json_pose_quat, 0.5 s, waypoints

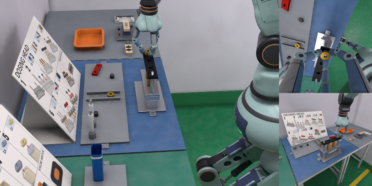R 377 -137 153, 0 0 -100, -98 19 0, 23, tips 0 -19 147, 16 10 146, -17 10 146. Camera 457 1102 811, -3 -82 -56, -100 3 1
{"arm": {"position": [0.377, -0.137, 0.153], "rotation": [0.001, -0.637, 0.771, 0.001], "gripper": 0.023, "thumb": [0.000, -0.019, 0.147], "index": [0.016, 0.010, 0.146], "middle": [-0.017, 0.010, 0.146]}}

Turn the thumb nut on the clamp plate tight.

{"arm": {"position": [0.376, -0.137, 0.153], "rotation": [0.001, -0.635, 0.773, 0.001], "gripper": 0.035, "thumb": [0.000, -0.026, 0.147], "index": [0.023, 0.013, 0.147], "middle": [-0.022, 0.013, 0.146]}}
